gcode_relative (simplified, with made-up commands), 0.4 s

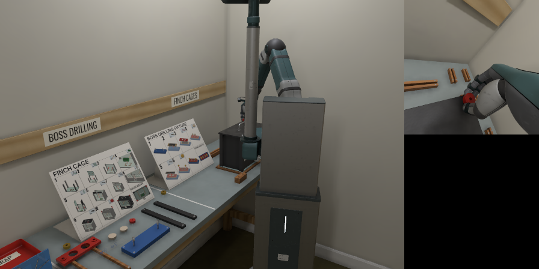R 571 290 234, -3 8 -100, 93 37 0, 16, tips 10 30 123, 22 58 125, 4 64 125. Base. Camera -1445 13 798, 92 25 -31, 26 -97 -2

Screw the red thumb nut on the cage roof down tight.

G91 G1 X0.6 Y-0.2 Z0.0 A3.0 B1.7 C-4.9 S1.6
M100 (thumb) 1.1 -0.9 0.7
M100 (index) 0.0 1.4 0.7
